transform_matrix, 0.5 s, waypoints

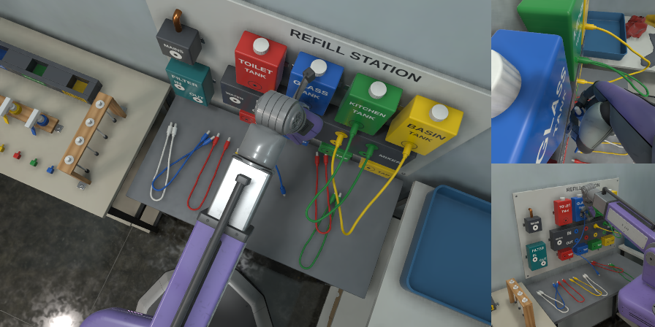R 689 -166 1130, 60 26 -76, -27 -83 -49, 0, tips 17 43 103, 20 51 102, 7 32 69, -8 29 63, -17 31 56. Base. Camera 308 -129 2017, 25 6 -97, 23 -97 -1
matrix: 0.753 -0.269 0.600 0.689 -0.500 -0.827 0.258 -0.166 0.427 -0.495 -0.757 1.130; gripper: 0.000; thumb: 0.017 0.043 0.103; index: 0.020 0.051 0.102; middle: 0.007 0.032 0.069; ring: -0.008 0.029 0.063; little: -0.017 0.031 0.056
base: 0.000 0.000 0.000

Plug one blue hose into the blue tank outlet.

matrix: 0.754 -0.269 0.600 0.678 -0.500 -0.826 0.258 -0.165 0.426 -0.495 -0.757 1.129; gripper: 0.001; thumb: 0.019 0.055 0.095; index: 0.022 0.041 0.094; middle: 0.007 0.033 0.069; ring: -0.009 0.029 0.063; little: -0.017 0.031 0.057
